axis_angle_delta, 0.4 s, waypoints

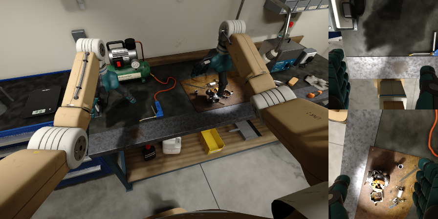R 641 -419 186, 11 5 -99, 96 25 12, 147, tips 0 -89 181, 43 84 184, 14 84 184, -14 84 184, -43 84 184. L 635 83 169, 0 0 -100, 0 -100 0, 156, tips 0 97 180, 43 -93 183, 14 -93 183, -14 -93 183, -43 -93 183. Camera 97 -24 698, 62 -17 -76, -27 -96 0

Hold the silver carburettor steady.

right position: 1.6 -4.8 -0.4; rotation: -0.47 0.14 -0.87 8.6; gripper: 11.7; thumb: 0.0 1.6 -0.1; index: 0.0 -1.6 -0.1; middle: 0.0 -1.6 -0.1; ring: 0.0 -1.6 -0.1; little: 0.0 -1.6 -0.1
left position: 0.0 0.0 0.0; rotation: -0.78 -0.08 -0.62 0.1
